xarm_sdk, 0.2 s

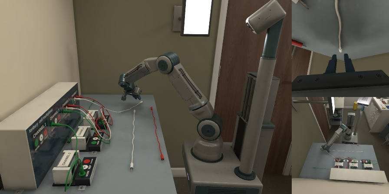R 462 -437 56, -32 -63 -71, 90 -44 -1, 20. Base. Camera 344 945 530, 4 -95 -32, -100 -5 2
arm.set_servo_cartesian([461.7, -437.0, 56.2, -179.0, 44.9, 64.4])
arm.set_gripper_position(158)
base.move(0.0, 0.0, 0.0)

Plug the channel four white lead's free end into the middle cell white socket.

arm.set_servo_cartesian([461.1, -437.9, 55.1, -179.4, 45.1, 64.2])
